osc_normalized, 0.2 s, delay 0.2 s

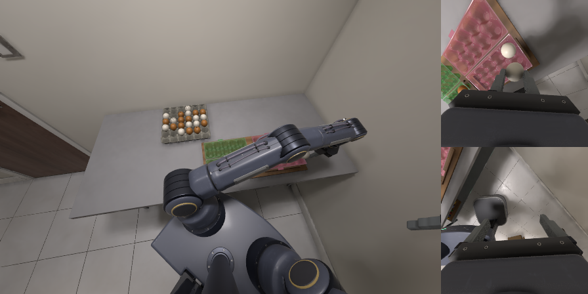R 326 -398 1156, 0 0 -100, 0 -100 0, 110. L 579 -110 925, 0 22 -98, -1 -98 -22, 37. Base. Head 35 58. Camera 29 37 1567, 43 30 -85, 57 -82 0

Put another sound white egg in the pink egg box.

[0.000, 0.000, 0.000, 0.000, 0.000, 0.000, -1.00, 0.004, 0.005, -0.045, 0.000, 0.000, 0.000, 0.36, 0.000, 0.000, 0.000, 0.000, 0.000]
